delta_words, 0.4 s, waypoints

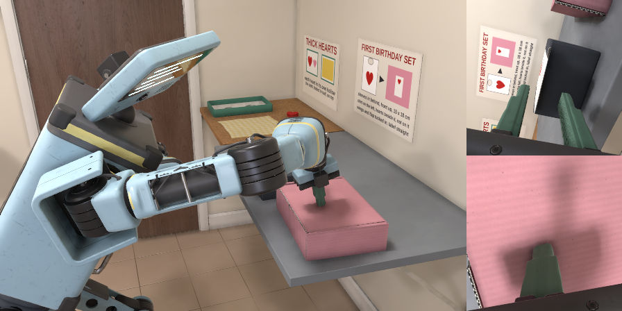R 215 579 1088, 20 96 18, 94 -24 23, 0. L -8 602 1313, 97 0 22, 0 100 0, 35. Base. Camera 672, -1 37 93, 100 4 0

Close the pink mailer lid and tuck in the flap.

R right 1 up 5 near 1 L right 0 B500500500
